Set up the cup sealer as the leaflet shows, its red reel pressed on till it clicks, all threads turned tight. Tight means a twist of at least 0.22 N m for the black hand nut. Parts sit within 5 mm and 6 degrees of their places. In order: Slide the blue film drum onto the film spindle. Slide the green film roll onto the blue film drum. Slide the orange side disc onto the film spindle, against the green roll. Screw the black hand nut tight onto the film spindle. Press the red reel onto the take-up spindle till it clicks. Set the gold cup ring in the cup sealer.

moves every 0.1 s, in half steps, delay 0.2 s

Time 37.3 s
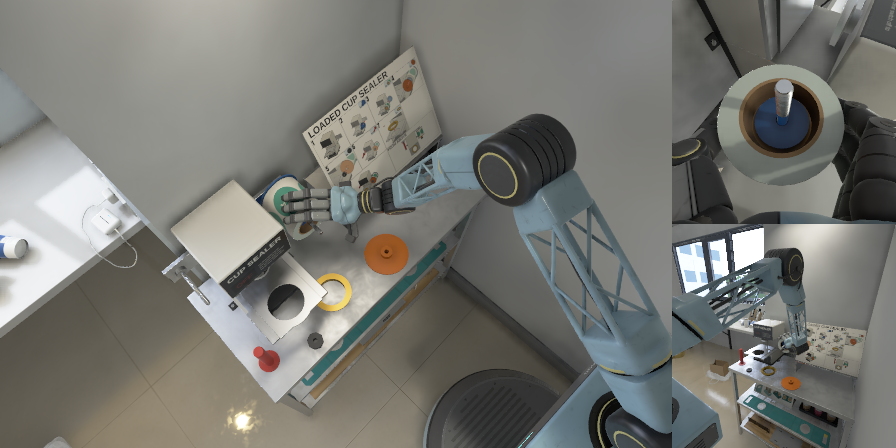C563 R459770394405532503468410469122t500423675i530563678m500569678r470567678e565647349

R503500497503500499500t500492500i500515500m500511500r500512500
R513500494t500493500i500511500m500510500r500510500
R525496490500500500500t500497501m500505500
R540490482497500501500i500502500
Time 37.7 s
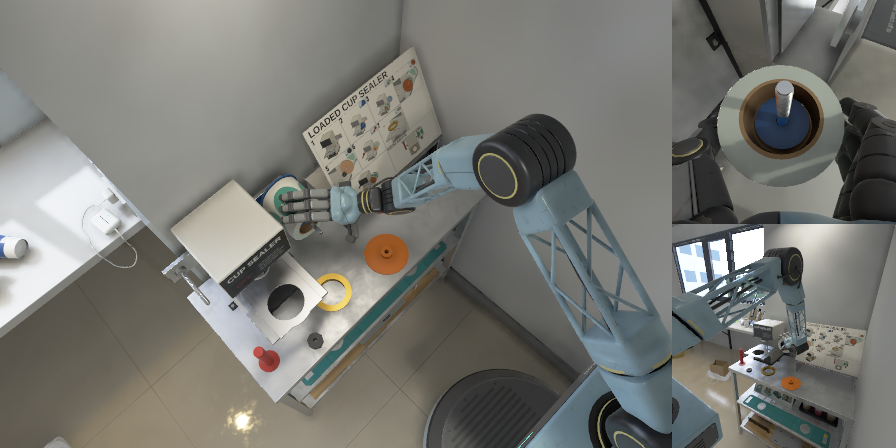C563 R459770394406533504467411468143t500415675i530581678m500581678r470580678e565646349

R553488476
R559490472497498501500
R556490473499498504500
R548492479
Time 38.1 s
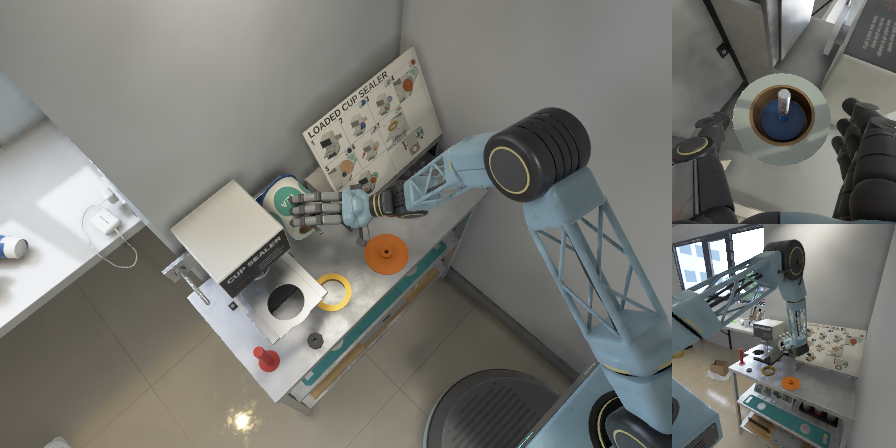C563 R468768390406533504468411469148t500413676i530585678m500585678r470584678e568642348

R535494485
R518496492498500499500
hold
hold
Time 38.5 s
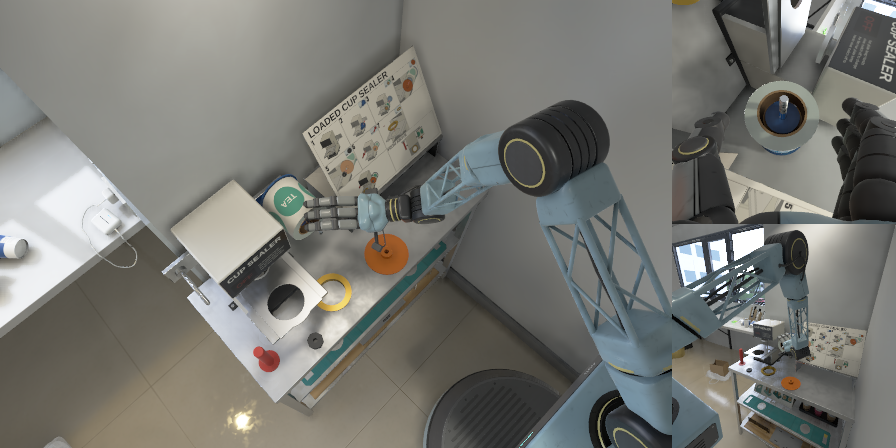C563 R476767386405531503469410469148t500413676i530584678m500585678r470584678e573638349

hold
Ri500502499r500503499
Rt500498500i500513496m500502500r500512496
Rt500496500i500527489m500504500r500522491
Rt500495500i500529486m500505500r500531485
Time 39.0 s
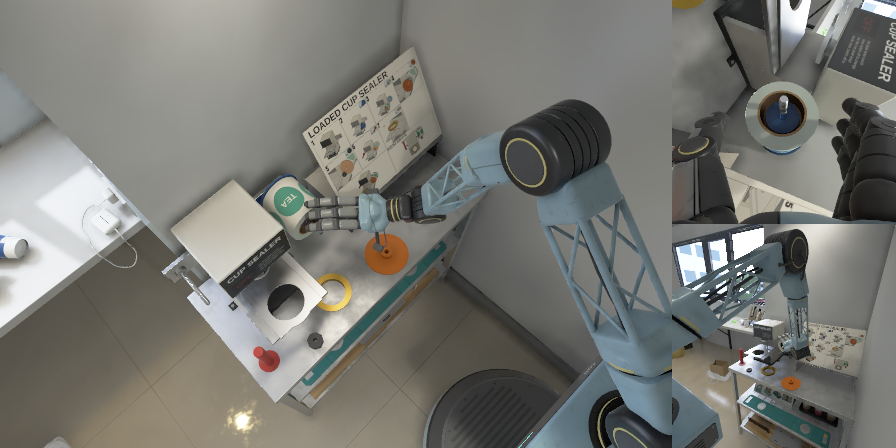C563 R477766386405532503469410470148t500413676i530585678m500585678r470585678e573638348

Ri500522487m500504500r500524487
Rt500498500i500515489r500516490
Ri500511491r500510492
hold
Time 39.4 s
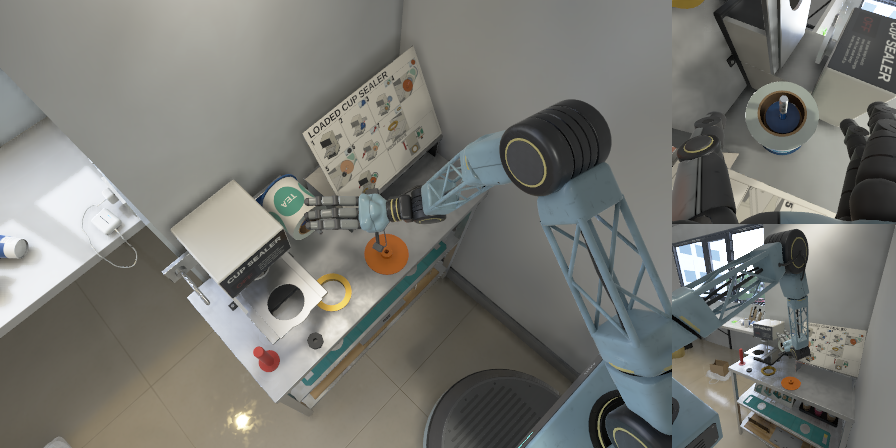C563 R477766386405532503469410470152t500408676i530614665m500590678r470615665e573638348

hold
R508502496496504501500t500504500m500496500
R515504493490508499500t500507500m500493500
R525506490482512498500t500510500m500490500
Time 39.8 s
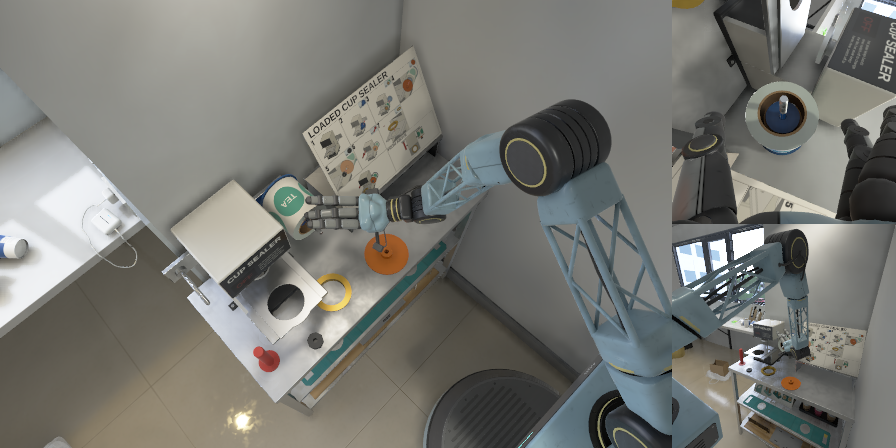C563 R477766386405532503469410470152t500407676i530624657m500591678r470623658e573638348

R530508487475516498500t500510499m500490500
R536512487472520496500t500509499m500490500
R539512486470522496500t500508499m500489499
R540514489470524496500t500507499m500489499
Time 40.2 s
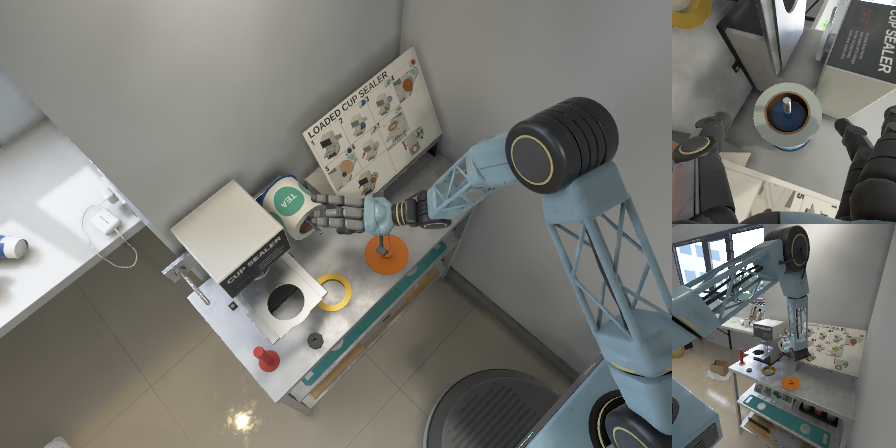C563 R481768384406533507466407483139t500417677i530625657m500580679r470623658e576636348

R540514489469524497500t500506500m500490500
R538516490469524497500t500507500m500490500
R537516492469524497500t500507500m500489500
R534518493470522496500t500508500m500488500
